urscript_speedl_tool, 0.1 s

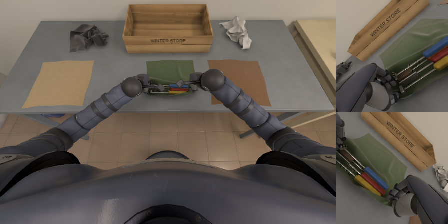R 121 549 362, 0 100 -5, -9 5 99, 0, tips 15 52 119, 21 56 125, 3 57 125, -13 50 122, -27 52 110. L -108 582 389, 1 100 6, -4 7 -100, 15, tips 16 -33 123, 21 -63 126, 4 -63 126, -13 -63 122, -28 -66 110. Base. Head 0 66. Camera 598, 0 91 41, 100 0 0

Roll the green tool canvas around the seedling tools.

speedl(in_tool([0.000, 0.000, 0.000, 0.00, 0.00, 0.00]), a=5) # right
rq_move(255) # right
set_thumb([0.000, 0.000, 0.000]) # right
set_index([0.000, 0.000, 0.000]) # right
set_middle([0.000, 0.000, 0.000]) # right
set_ring([0.000, 0.000, 0.000]) # right
set_little([0.000, 0.000, 0.000]) # right
speedl(in_tool([0.003, -0.007, 0.000, 0.00, 0.00, 0.00]), a=5) # left
rq_move(230) # left
set_thumb([0.002, -0.064, -0.014]) # left
set_index([0.000, 0.020, -0.013]) # left
set_middle([0.000, 0.013, -0.009]) # left
set_ring([0.000, 0.030, 0.000]) # left
set_little([0.000, 0.024, 0.000]) # left
set_base([0.000, 0.000, 0.00])
set_head([0.00, 0.00])
